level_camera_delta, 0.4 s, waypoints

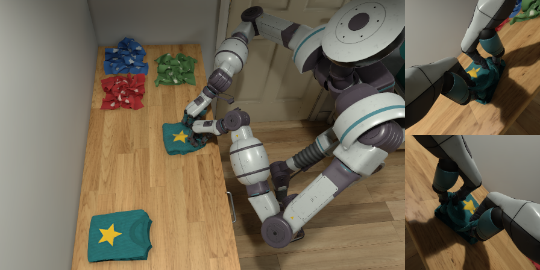R 12 1180 975, -18 98 -3, -80 -16 -58, 0, tips 18 43 153, 29 62 153, 11 64 156. L 43 1178 875, -19 98 -4, 96 18 -22, 0, tips 22 -44 154, 31 -63 155, 7 -60 152. Base. Camera 2019, 4 79 61, 100 -5 0

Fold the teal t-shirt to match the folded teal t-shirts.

R500500500t508537485i500482491m497484492 L507499501500497501546t499524499i499471500m499470502
